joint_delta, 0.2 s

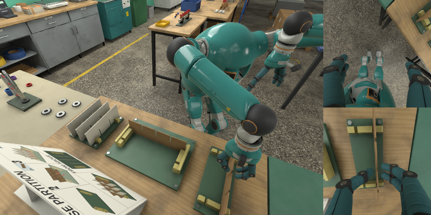R joints -41 147 60 67 125 -75 -28, 598 -338 104, 5 6 -100, 70 71 8, 17, tips 0 -17 145, 12 17 146, -12 16 146. L joints 139 37 -69 101 -64 97 8, 367 -55 223, 0 0 -100, 0 -100 0, 126, tips 0 75 145, 12 -74 147, -12 -74 147. Torso joints 366. Base. Camera 744 -642 602, -69 25 -68, 33 94 2

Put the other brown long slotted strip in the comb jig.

R487500497510498520503493t500504500i500496500m500496500 B500500500
